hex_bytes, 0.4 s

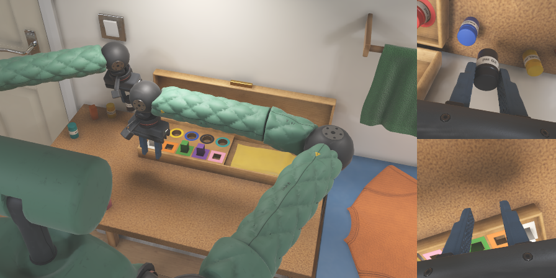R -171 978 1031, 0 100 1, -91 -1 41, 35. L -266 963 1273, 7 97 25, -96 0 29, 29. Base. Camera 1882, 0 67 74, 100 0 0

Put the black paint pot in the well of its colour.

B569457FF8117FB8FFA6D83B4467D9800800800C5C800800800
